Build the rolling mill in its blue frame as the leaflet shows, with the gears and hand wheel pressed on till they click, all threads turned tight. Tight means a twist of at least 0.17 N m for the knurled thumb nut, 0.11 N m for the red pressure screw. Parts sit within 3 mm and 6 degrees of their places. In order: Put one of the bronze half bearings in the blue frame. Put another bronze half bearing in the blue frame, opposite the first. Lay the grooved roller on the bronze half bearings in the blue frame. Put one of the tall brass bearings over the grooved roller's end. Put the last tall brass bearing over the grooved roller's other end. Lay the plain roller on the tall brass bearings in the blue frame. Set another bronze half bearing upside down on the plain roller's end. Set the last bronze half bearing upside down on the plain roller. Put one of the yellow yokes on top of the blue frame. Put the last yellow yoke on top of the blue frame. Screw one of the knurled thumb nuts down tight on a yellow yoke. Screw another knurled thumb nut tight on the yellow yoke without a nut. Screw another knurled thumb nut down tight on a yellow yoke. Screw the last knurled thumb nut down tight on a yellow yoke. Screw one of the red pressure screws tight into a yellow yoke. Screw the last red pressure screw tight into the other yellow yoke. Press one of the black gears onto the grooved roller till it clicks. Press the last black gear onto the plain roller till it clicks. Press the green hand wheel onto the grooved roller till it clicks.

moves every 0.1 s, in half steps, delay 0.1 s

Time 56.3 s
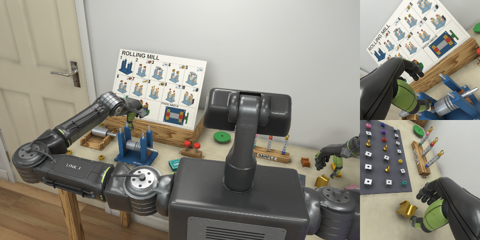C530 R638687481500600500446500584040t514520625i521575626m504575625r488575622l473577609e669637388 L460656517501594533467532411050t515486624i524421625m506421626r490460566l479461560e405633420

R498534499
R500524500
R499518498
R499512498
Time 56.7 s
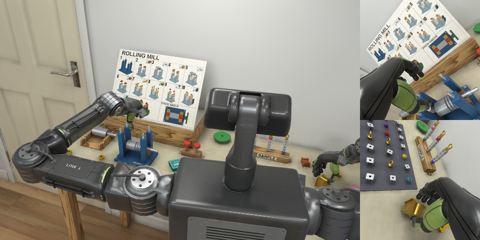C530 R638694481500600500446500584040t514520625i521575626m504575625r488575622l473577609e669638389 L460656517501594533467532411050t515486624i524421625m506421626r490460566l479461560e405633420

hold
R501500498
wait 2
Rt501506500i500494500m500494500r500494500l500494500
Ri500488500m500489500r500488500l500488500
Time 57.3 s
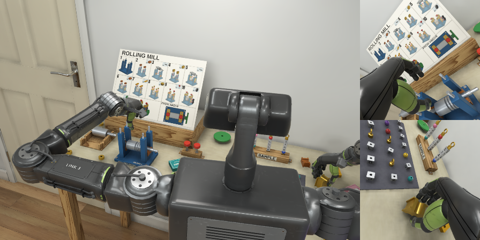C530 R638695481500600500446500584040t514520625i521575626m504575625r488575622l473577609e669639389 L460656517501594533467532411050t515486624i524421625m506421626r490460566l479461560e405633420

Rt500506500i500494500m500493500r500493500l500490500
Rt500505500i500494500m500494500r500494500l500495500
Rt500503499i500498499m500500499r500495500l500496500
Rt501511497i500494498m500498499
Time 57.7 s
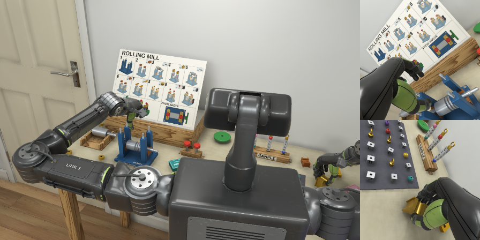C530 R638695481500600500446500584025t515526625i521566626m504566626r488566622l472566609e669639389 L460656517501594533467532411050t515486624i524421625m506421626r490460566l479461560e405633420

Rt502519494i500491497m500496498
Rt502522493i499489497m500495498
Ri499487497m500493498r500498500l500498500
Ri499487496
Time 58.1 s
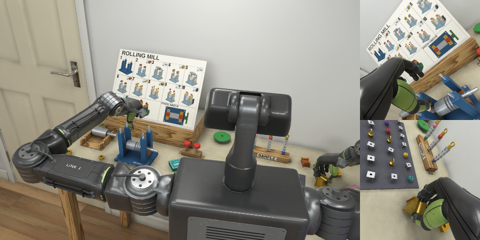C530 R638696481500600500446500584022t515528624i521565625m504566625r488561622l472563609e669639389 L460656517501594533467532411050t515486624i524421625m506421626r490460566l479461560e405633420

hold
hold
R498484499 L500486492495510503500
R498466499 L500470485488522505500
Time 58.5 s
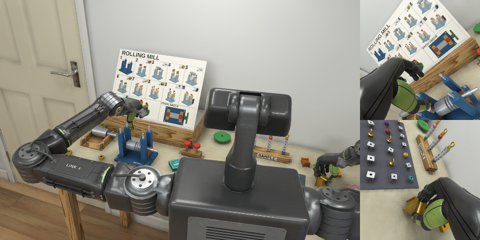C530 R638695481500600500446500584022t515528624i521564625m504565625r488559622l472561609e669639389 L460656517501594533467532411050t515486624i524421625m506421626r490460566l479461560e405633420

R489448501500498500500 L500458479484530506500
R476438503500494500500 L502452473481536507500e509478517
R450444508500488500500 L504450472479540508500
R426452511500482500500e497488537 L504448472477540508500
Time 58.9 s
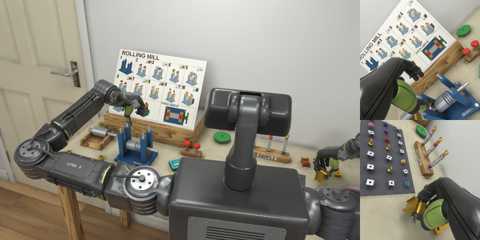C530 R635687481500600500444500583022t515528624i521565625m504565625r488559622l472561609e669637390 L461649513503598522448520417050t515486624i524421625m506421626r490460566l479461560e406630422

R411460513500480500500e493488550 L504454474479536506500
R404460515500478500500e489490557 L502460478484532506500
R404462515500478500500e485492562 L502466480486528506500e510486516
R404460513502478501500e480488565 L503468482486524504500e510490516
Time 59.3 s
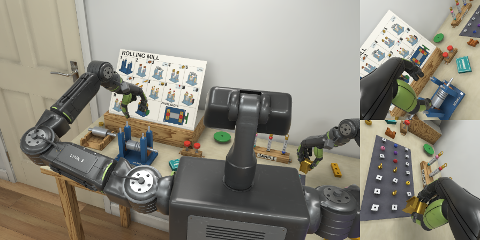C530 R618678484500600500433500574022t515528624i521565625m504565625r488559622l472561609e667635400 L462639507502600507427506432050t515486624i524421625m506421626r490460566l479461560e409624429

R405462511499478502500e478488566 L502480488491514503500e513486519
R404460513499478502500e472486571 Le506496508
R408462514500480500500e469484568
R412460513502480501500
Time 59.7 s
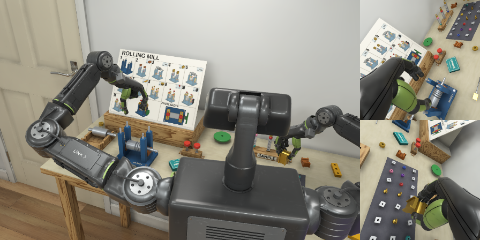C530 R597671487500600499422500562022t515528624i521565625m504565625r488559622l472561609e662633414 L462635504500600500419500441050t515486624i524421625m506421626r490460566l479461560e411622433

R424470509500482500500
R437472508500486500500
R448476507502488501500
R455478505501488502500
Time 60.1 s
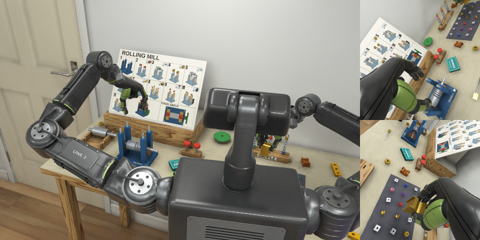C530 R581664489501600500414501551022t515528624i521565625m504565625r488559622l472561609e655629426 L462635504500600500419500441050t515486624i524421625m506421626r490460566l479461560e411622433

R472486502
hold
hold
Rt501520494i500487496m501493497
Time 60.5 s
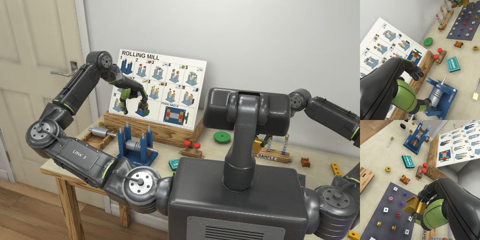C530 R574662490500600500412500547022t515528624i521565625m504565625r488559622l472561609e651629431 L461635504500600500420500441050t515486624i524421625m506421626r490460566l479461560e411622433

hold
hold
hold
R503498497
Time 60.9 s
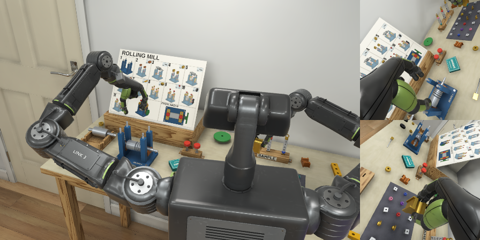C530 R574662490500600500412500547022t515528624i521565625m504565625r488559622l472561609e651629431 L462635504500600500420500441050t515486624i524421625m506421626r490460566l479461560e411622433

hold
hold
hold
R501496498 B500502499
B500508497
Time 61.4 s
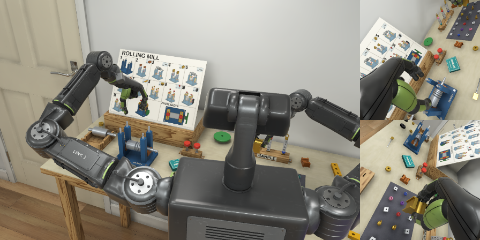C530 R574662490500600500412500547022t515528624i521565625m504565625r488559622l472561609e651629431 L462635504500600500420500441050t515486624i524421625m506421626r490460566l479461560e411622433

B500517495
B500526492
B500534489
B500542486
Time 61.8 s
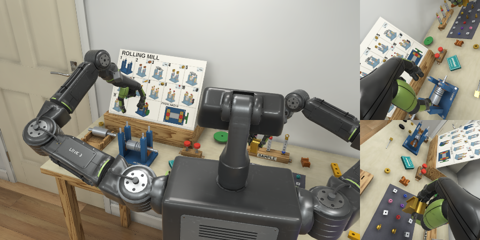C530 R571662491499600500412499548022t515528624i521565625m504565625r488559622l472561609e646629430 L458635506499600500419499442050t515486624i524421625m506421626r490460566l479461560e406622435

B500548484
B500553483
B500557481
B501560480
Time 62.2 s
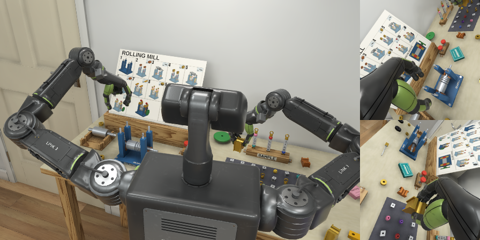C530 R555662492500600500415500552022t515528624i521565625m504565625r488559622l472561609e628629428 L444635513500600500416500446050t515486624i524421625m506421626r490460566l479461560e389622444

L499498498 B501562480
B501562480
B500561480
B500558481
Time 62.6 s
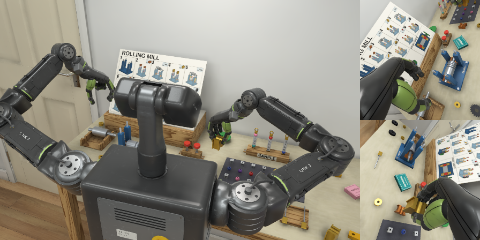C530 R536662495500600500418500557022t515528624i521565625m504565625r488559622l472561609e605629427 L426635523500600500413500451050t515486624i524421625m506421626r490460566l479461560e367622458

B500554482
R506496495500500500500 B500549483
B500543485
B500536488
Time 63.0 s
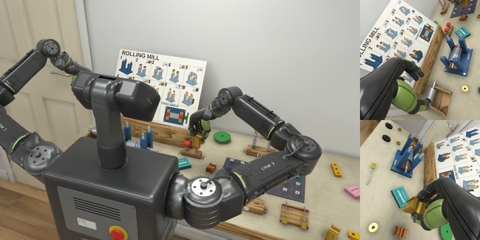C530 R519662499500600500421500562022t515528624i521565625m504565625r488559622l472561609e584629427 L410635532500600500410500456050t515486624i524421625m506421626r490460566l479461560e349622470

B500529491
B500520494
Rt503520494 B500511497
hold
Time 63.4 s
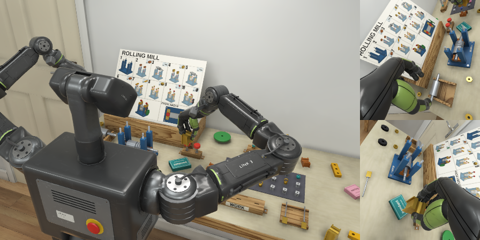C530 R509662501500600500423500564022t515528624i521565625m504565625r488559622l472561609e573629427 L402635538500600500409500458050t515486624i524421625m506421626r490460566l479461560e339622478

hold
hold
hold
hold
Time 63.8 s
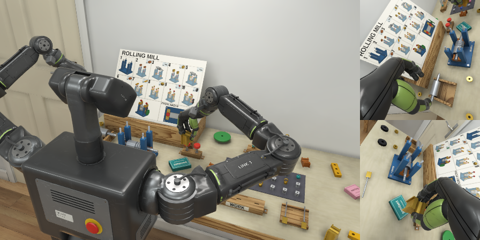C530 R510662501500600500423500564022t516528624i521565625m505565625r488559622l472561609e572629427 L403635538499600500409500458050t515486624i524421625m506421626r490460566l479461560e338622478

R496496499
hold
hold
hold
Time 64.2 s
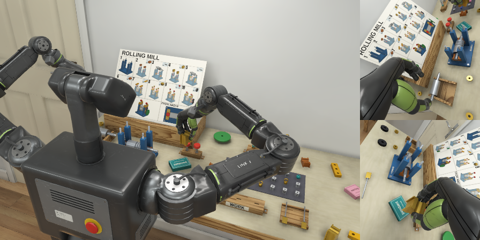C530 R509662501500600500423500564022t516528624i521565625m505565625r488559622l472561609e572629428 L401635538500600500409500458050t515486624i524421625m506421626r490460566l479461560e338622478

R482488505500494500500
R458478515500490500500
R439470521500486500500
R430468525500482500500
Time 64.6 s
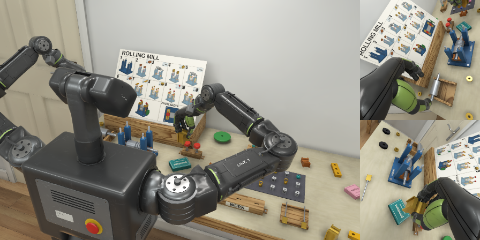C530 R505660503500600500421500561022t516528624i521565625m505565625r488559622l472561609e570628431 L402635538500600500409500458050t515486624i524421625m506421626r490460566l479461560e338622478

R421464528502478501500
R414460529502478501500e440476568
R414460529502478501500e435474564
R421462528502480501500e432476559
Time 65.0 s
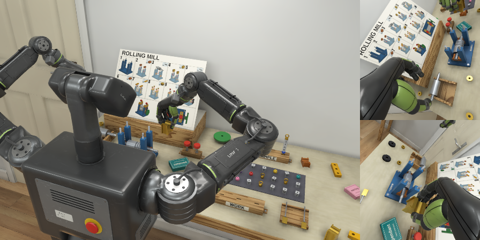C530 R488654509500600500413500548022t516528624i521565625m505565625r488559622l472561609e559624445 L402635538500600500409500458050t515486624i524421625m506421626r490460566l479461560e338622478

R430472525500482500500
R442480520500486500500
R466502511502490501500
R485520502
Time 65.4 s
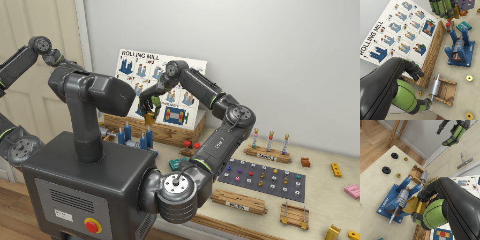C530 R472648515500600500407501536022t516528624i521565625m505565625r488559622l472561609e545621456 L401635538500600500409500458050t515486624i524421625m506421626r490460566l479461560e338622478

R499528498
R501524496500500500500
R501512498
R499502498
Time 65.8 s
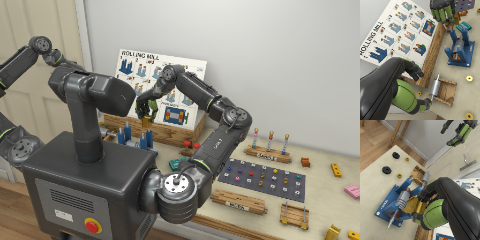C530 R471654515500600500406500534022t516528624i521565625m505565625r488559622l472561609e545624457 L402635538500600500409500458050t515486624i524421625m506421626r490460566l479461560e338622478

hold
hold
R501508496499500502500
R499522496
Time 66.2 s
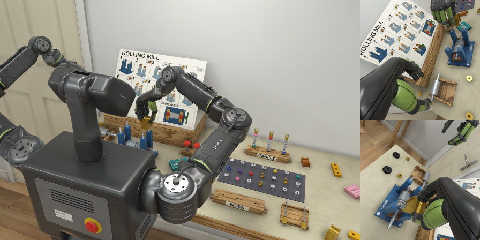C530 R470654516500600500406500534022t516528624i521565625m505565625r488559622l472561609e545624457 L401635538500600500409500458050t515486624i524421625m506421626r490460566l479461560e338622478

R497524495498498501500
R497518497499498504500
R497512497e500506500
R499508496499500502500t501519494i499486495
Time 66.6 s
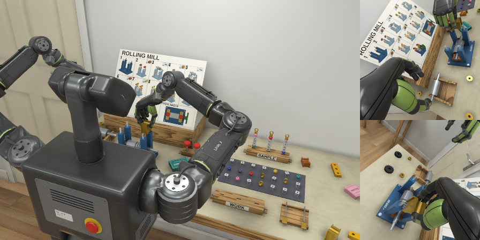C530 R469659515498600499406499533022t516528624i521565625m505565625r488559622l472561609e545628457 L402635538500600500409500458050t515486624i524421625m506421626r490460566l479461560e338622478

R501502496
hold
hold
hold
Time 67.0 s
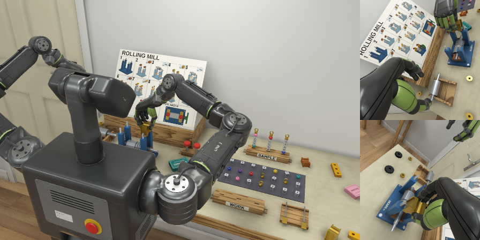C530 R469661515498600499406498533022t515528624i521564625m505565625r488559622l472561609e545628457 L402635538500600500409500458050t515486624i524421625m506421626r490460566l479461560e338622478

R501498496
R501500496501502498500
R502504499
R501504498
R501506496
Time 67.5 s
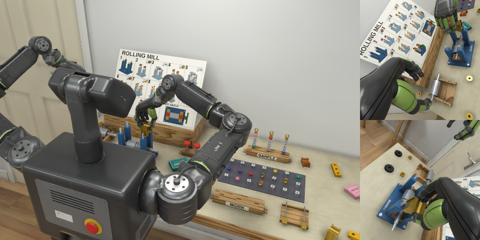C530 R469662515498600499406499534022t515528624i521564625m505565625r488559622l472561609e545628457 L402635538500600500409500458050t515486624i524421625m506421626r490460566l479461560e338622478

R501506496
R502508499
R501508498
R501504496
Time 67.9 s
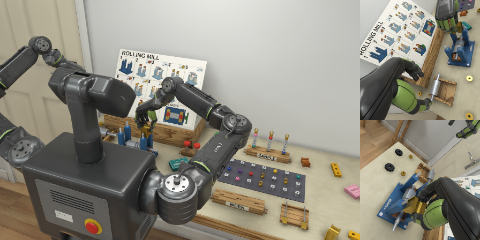C530 R469664515498600499406499534022t515528624i521564625m505565625r488559622l472561609e546629457 L402635538500600500409500458050t515486624i524421625m506421626r490460566l479461560e338622478

hold
hold
hold
R501514496501502498500
R501534496
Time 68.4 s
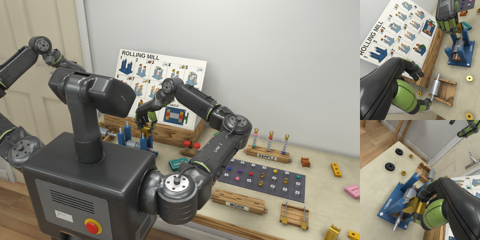C530 R469665515498600499406499534022t515528624i521564625m505565625r488559622l472561609e546630457 L402635538500600500409500458050t515486624i524421625m506421626r490460566l479461560e338622478

R503548497
R503548497500500500500r500498499
R503544497r501494498e500518500
R503532497
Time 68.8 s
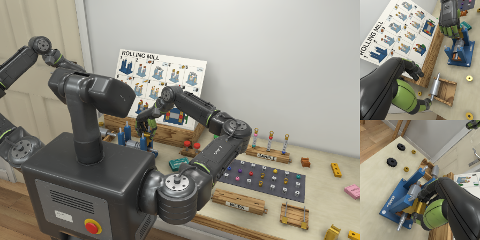C530 R469674515499600499406500535022t515528624i521564625m505565625r487562622l472561609e546635457 L401635538500600500409500458050t515486624i524421625m506421626r490460566l479461560e338622478

R503520497
R503514497
R503506497
R503504497500500500500
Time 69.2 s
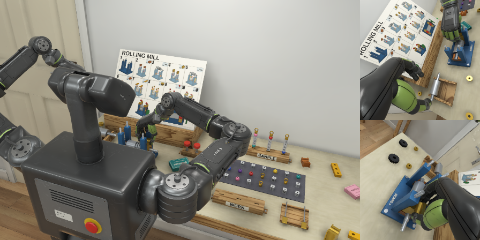C530 R469680515499600499406499535022t515528624i521564625m505565625r488561622l472561609e546637457 L402635538500600500409500458050t515486624i524421625m506421626r490460566l479461560e338622478

hold
hold
Rt501511497i500494498m500497499r500498499
R503502497t500501500i500500501m500500501r500500501
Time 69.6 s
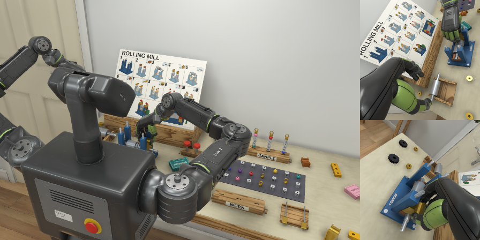C530 R469680515499600499406499534022t515527624i521564625m505564625r488560622l472561609e547637457 L402635538500600500409500458050t515486624i524421625m506421626r490460566l479461560e338622478

Rt500498500i500502500m500502500r500502500l500502500
Rt500496500i500504500m500504500r500504500l500505500
Rt500493500i500508500m500508500r500513499l500511500
Rt500494500i500510500r500513499l500512500
